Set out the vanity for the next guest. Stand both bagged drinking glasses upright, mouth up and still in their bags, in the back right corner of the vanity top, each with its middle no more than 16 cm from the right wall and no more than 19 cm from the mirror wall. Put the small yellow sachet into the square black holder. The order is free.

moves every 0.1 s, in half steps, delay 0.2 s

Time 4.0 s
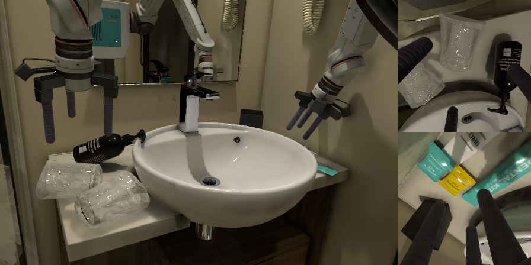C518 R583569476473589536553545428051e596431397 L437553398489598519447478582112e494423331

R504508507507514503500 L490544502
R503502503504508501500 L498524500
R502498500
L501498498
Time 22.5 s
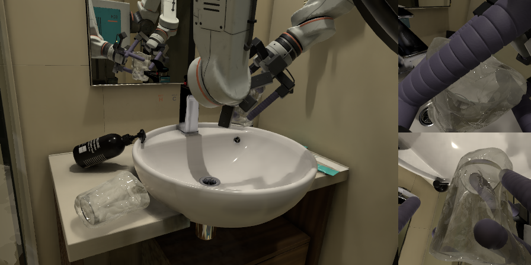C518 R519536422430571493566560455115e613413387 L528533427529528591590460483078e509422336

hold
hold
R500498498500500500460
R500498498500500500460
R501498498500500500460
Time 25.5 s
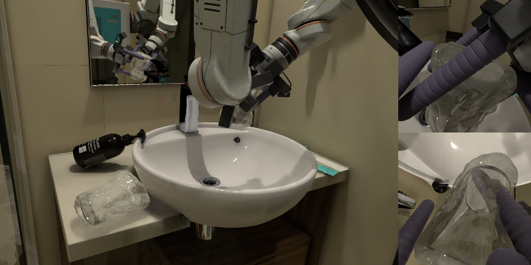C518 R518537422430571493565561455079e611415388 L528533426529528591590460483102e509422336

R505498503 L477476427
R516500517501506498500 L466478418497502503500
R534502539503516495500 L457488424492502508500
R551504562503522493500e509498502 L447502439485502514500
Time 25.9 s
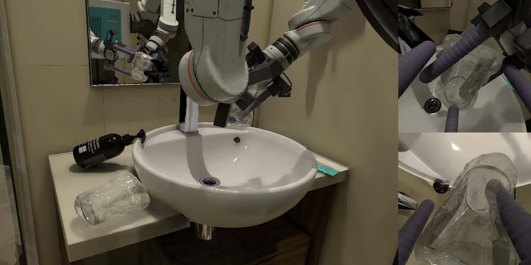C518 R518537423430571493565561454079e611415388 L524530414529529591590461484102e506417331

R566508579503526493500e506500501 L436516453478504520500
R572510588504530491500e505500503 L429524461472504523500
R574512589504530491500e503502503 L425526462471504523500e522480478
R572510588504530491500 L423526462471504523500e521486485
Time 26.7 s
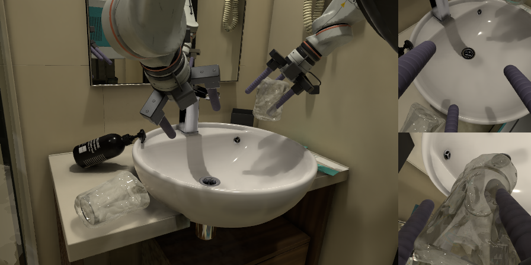C518 R546542458443578524549556433079e615415389 L495537394520565573598484488102e508406315

R535512578506536488500e436520499 L446528470468502520500
R535512578505536486500e419528496 L448528469465502518500
R535512578505536486500e412536494 L450528469465502518500
R523506556504528491500e431532496 L463520476475500514500e524516531
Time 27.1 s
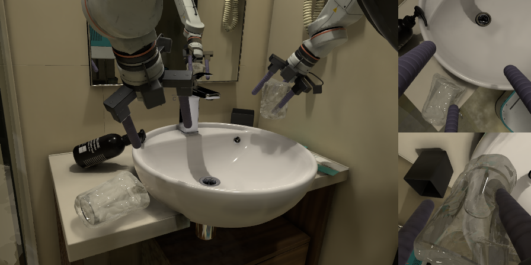C518 R555546476458582539535555424079e607418390 L481543387510583555599496488102e512406316

R509500521e465518498 L487508489e486502501
Re487506499 Le466496485
R501494494502500500500 Le463498484
Le465498483
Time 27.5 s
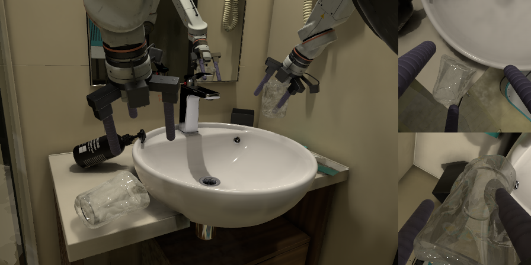C518 R559547487469583547525554420079e595423389 L475547383504591542599501488102e515408320

R500500498 Le466500485
Le468502485
Le470502486
Le471502488
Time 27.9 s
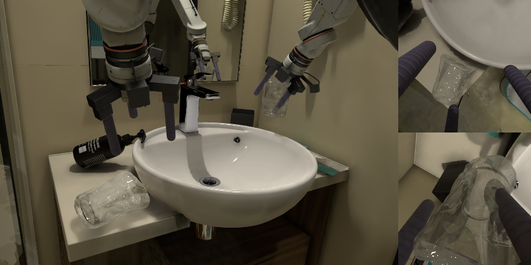C518 R559547486469583547525555420079e595423389 L475547383504591542599502488102e508406315

L501498496e473502490
R512502516501508498500 L489506488493500504500e506508517
R525508545503522493500 L471516480480502511500e550514556
R532512566504530491500 L460524477472502513500e570524578
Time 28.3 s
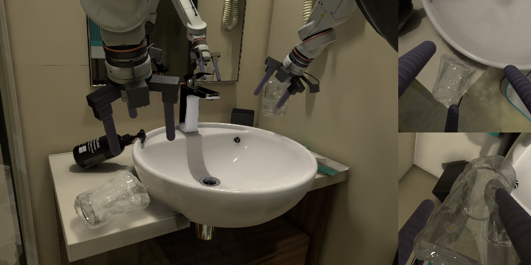C518 R559547486469583547525555420079e595423389 L475547383504590542599502488102e501406311

R531512571506532490500e396584487 L460528477472502513500e566536581
R530512567506532490500e407594491 L464534480476502512503e544540572
R526516566506530490500e437594511 L472548486484500510500e509546564
R524528566504524491500e464596529 L480560494489500507500e486548555
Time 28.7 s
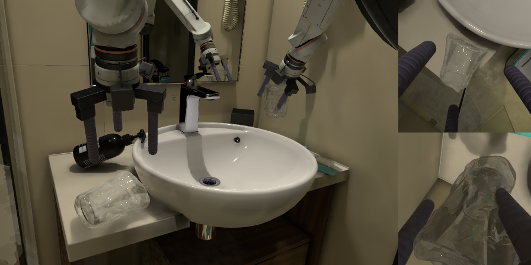C518 R566551501486583554510555417079e578435388 L466553378495597524599508485102e513410324

R516550568504516493500e493594547 L488550503
R507568564503508497500 L497532503
R506576550 L500514500
R506574534
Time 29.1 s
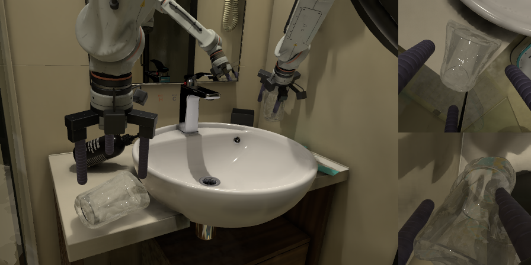C518 R570560517500582557501557418079e570454393 L462565378492598517598511484105e512419334

R504564516
R503550503
R502534500
R501522498
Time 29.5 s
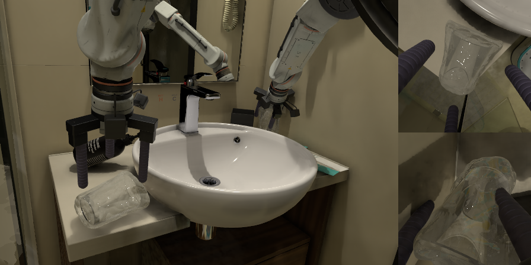C518 R570576523500582557500557418079e573470402 L462566378492598517598511484105e510420335

R501514498
R503506497
R503502495
hold
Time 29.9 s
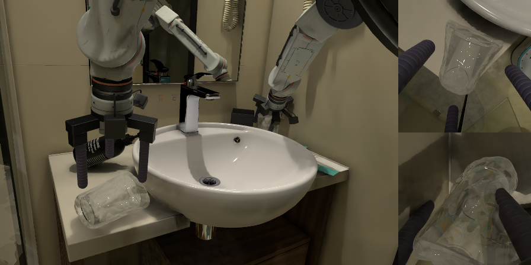C518 R570581524500582557500557418079e574475404 L462566378492598517598511484105e510420335

hold
R501502498500500500519 L502498500
hold
hold
hold
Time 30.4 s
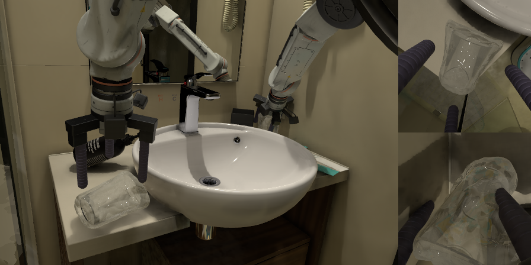C518 R570581524500582557500557418079e574475404 L462566378492598517598511484105e510420335

R501494496 L500500498
R501484496 L500510498
R501472494 L498524500
R502454489 L497542505
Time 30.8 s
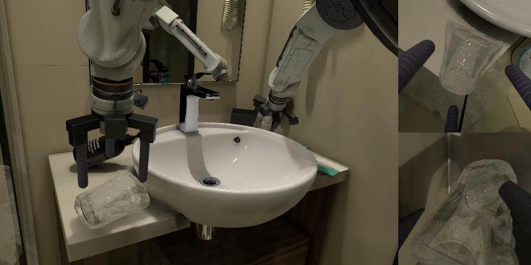C518 R570581524500582557500557418098e574475404 L462566378492598517598511484105e510420335

R500436484 L496556509
R502430467 L496558509e457546527
R504430448 L496552507e460544522
R503434434e490424457 L497540503e472536519
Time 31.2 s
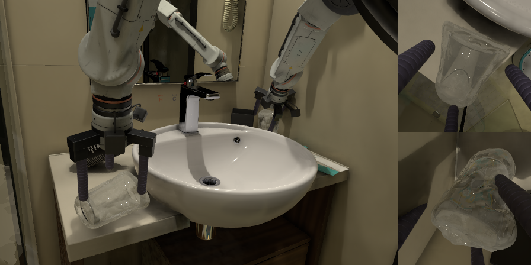C518 R570574522500582557500557418098e573467401 L462573379492598517598511484105e505426339

R502442432e501426461 L499530502e481530515
R502460448e501450471 L500518502e486522511
R502476467e498478482 L500510502e494514508
R503490485e496496493 Le499510506
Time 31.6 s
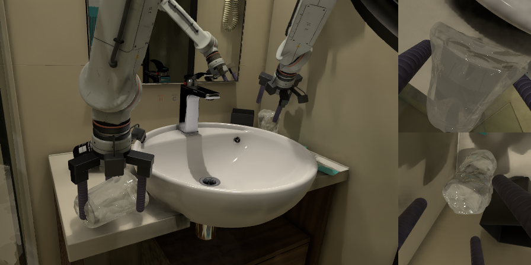C518 R570558509500582558500558418098e572448392 L460585381492598517598511484105e498433342

R503498495e496508501
Re495510503
L501498498500500500460
L501498498500500500460
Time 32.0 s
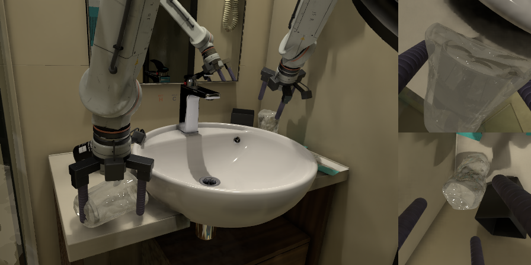C518 R570555505500582557500557418098e572443389 L460587382492598517598511484105e497434343

L501498498500500500460
L501498498500500500490
L501498498500500500490
L501498498500500500460
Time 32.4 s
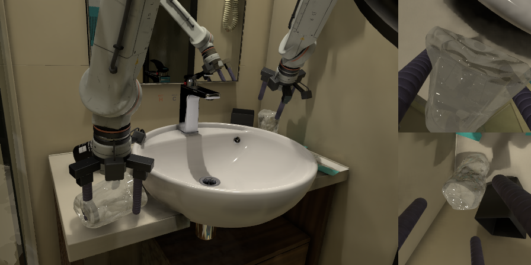C518 R570555505500582557500557418098e572443389 L460586382492598517598511484078e497434343

L501498498500500500460
L501498498500500500490
L500498500500500500490
L500498500502500500490
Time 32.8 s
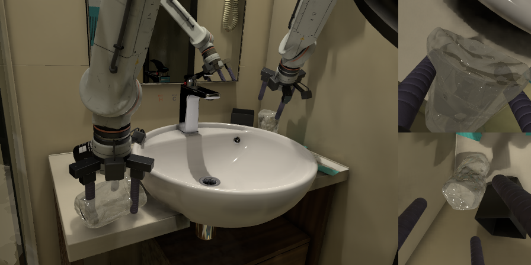C518 R570555505500582557500557418098e572443389 L460586382492598517598511484077e497434343

hold
hold
hold
hold
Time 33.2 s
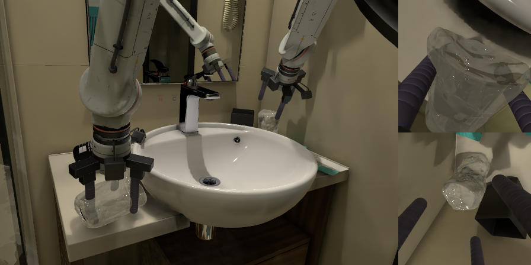C518 R570555505500582557500557418098e572443389 L460586382492598517598511484077e497434343

hold
hold
R502498500
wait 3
L501496498
R498494490498498500500 L501488498
R493488481496494501500 L501476498
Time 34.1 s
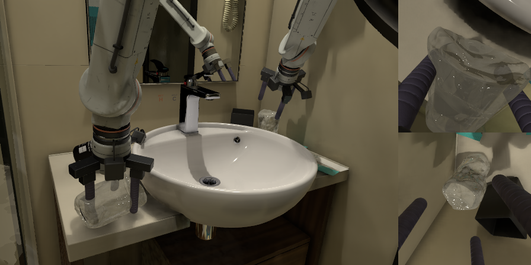C518 R570555505500582557500557418098e572444389 L460586382492598517598511484077e497434343

R488478466493488504500 L501454498
R481472453487484507500 L503436497e550470494
R477466444485480508500 L508428500497498497500e556470495
R473464437483476508500 L514430505496496493500
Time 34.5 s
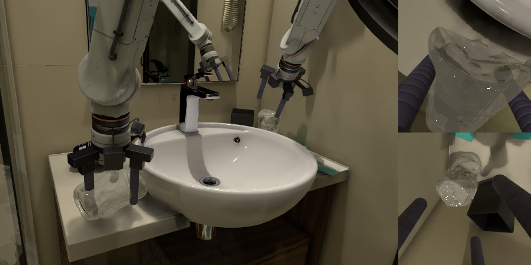C518 R568552500495584553505553416098e575439388 L460579382492598517598511484077e500430341

R470464435481474508500 L525436511494496483500
R470464435481476507500 L537442516492494475500
R470464435481476507500 L544446522491492469500e515500503
R472462433481476508503 L547448524490492467500e496502501
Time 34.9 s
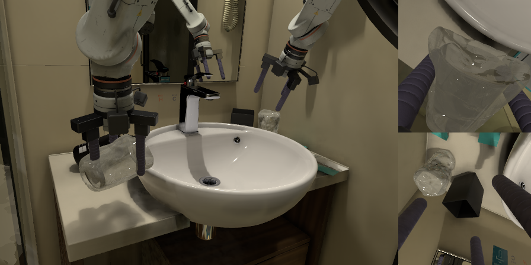C518 R562546488483589543516545412098e584426385 L464566383498599515599504486077e512423339

R472462433479476509500 L549446524490490465500e487502499
R470462433479474509500 L553448525492490467500
R470464435481474508500 L559454531501490469500
R471466437481476507503 L564462538508486471500
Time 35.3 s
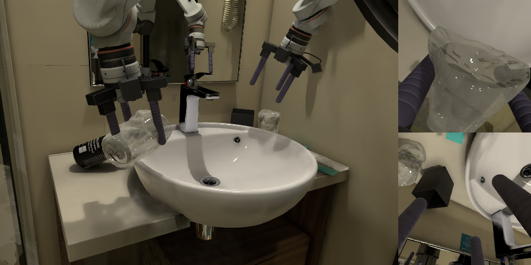C518 R555537472471593524531533411101e592418381 L475553389523597508597477495077e514422338

R469470439481476507500 L570472545515484476500e482492486
R466472442481474508503 L576478552522482478500e484488483
R466472442481476508500 L578478554524480480500e486486483
R468472444481476508503 L578478554525480482500e484488483
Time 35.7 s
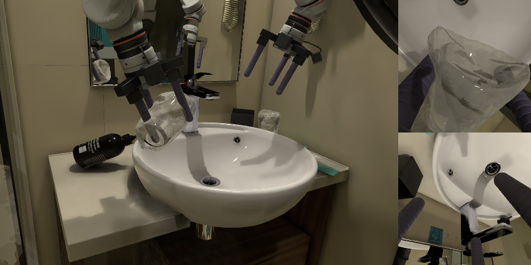C518 R548530459463593505546523415107e599414380 L490546398540590518591459503077e512420335

R468472442481476508500 L578478554525480482500e482492486
R468472442481476507503 L579476555525478482500e478496487
R468472444481476507500 L576478554525478482500
R468472444481476508500 L574478553525480482500
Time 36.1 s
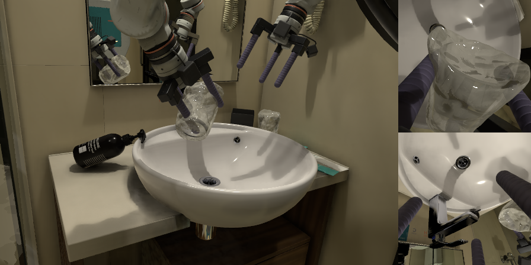C518 R540524447458590486560516422113e603413381 L507542410548578540583445507077e510416331

R472472449483478508500 L572478551525482482500
R477476456485480506503 L566480544521482483500
R484484467489486505500 L549484532516486488500
R491490479493492504500 L531488517511492493500
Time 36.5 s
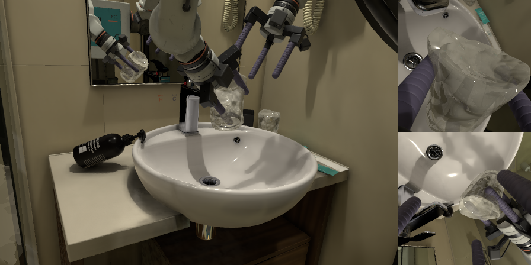C518 R534519436458585467573510432116e606414384 L523538422550563559574433508077e505416329

R495494489 L514492507505496497500
L504496499501498498500
hold
hold
